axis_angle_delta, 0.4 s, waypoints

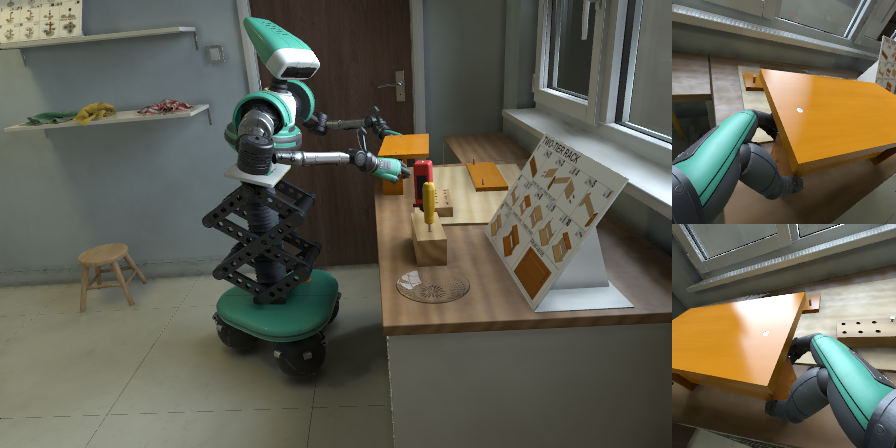R 510 -138 814, 2 79 -62, 100 -2 0, 63, tips 15 8 124, 24 86 125, 7 86 125, -10 43 56, -22 42 51. L 515 134 815, -2 -78 -62, -100 3 0, 63, tips 15 -8 124, 24 -86 125, 6 -86 125, -11 -43 56, -22 -42 51. Base. Camera 616 -1817 1291, -18 92 -36, 98 15 -9

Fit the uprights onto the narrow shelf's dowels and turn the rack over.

right position: 0.1 0.0 3.1; rotation: -0.52 0.82 0.24 0.1; gripper: 4.9; thumb: 0.3 3.5 -0.7; index: -0.1 -1.7 -0.1; middle: -0.1 -2.0 -0.4; ring: 0.0 0.0 0.0; little: 0.1 -0.1 0.1
left position: 0.1 0.1 3.1; rotation: 0.36 -0.29 0.89 0.3; gripper: 4.8; thumb: 0.4 -3.6 -0.7; index: -0.2 2.0 -0.3; middle: 0.0 1.7 -0.3; ring: 0.0 0.0 0.0; little: 0.1 0.1 0.0
base: 0.0 0.0 0.0
